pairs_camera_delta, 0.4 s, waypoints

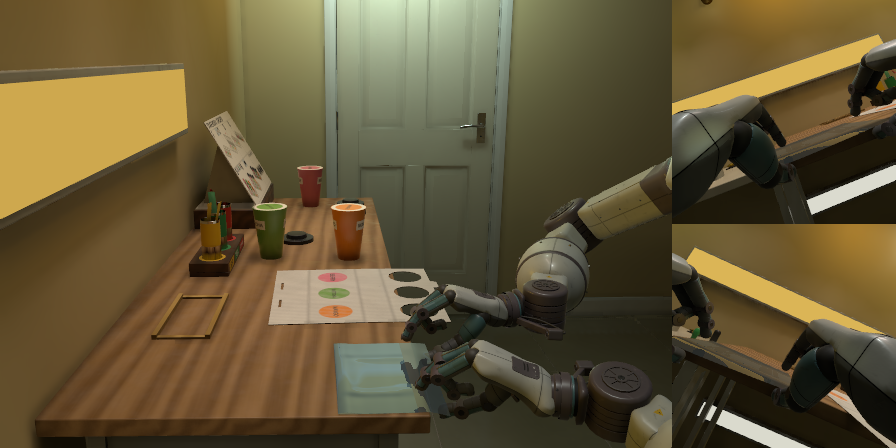R 149 213 1154, -76 65 -5, -63 -75 -20, 21, tips 21 29 153, 23 86 155, 8 55 93. L 155 261 989, -74 51 44, 63 75 19, 20, tips 21 -30 153, 22 -86 155, 9 -54 93. Base. Camera 1359, -1 -97 -25

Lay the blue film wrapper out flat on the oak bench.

R: position x=+0 y=-8 z=-2 grip=-8 thumb thumb_x=+0 thumb_y=+7 thumb_z=+0 index index_x=+1 index_y=-6 index_z=+0 middle middle_x=+1 middle_y=+0 middle_z=-1 | L: position x=-1 y=-7 z=-2 grip=-8 thumb thumb_x=+0 thumb_y=-6 thumb_z=+0 index index_x=+1 index_y=+8 index_z=+0 middle middle_x=+0 middle_y=+1 middle_z=+0 | base forward=+0 left=+0 turn_left=+0.0
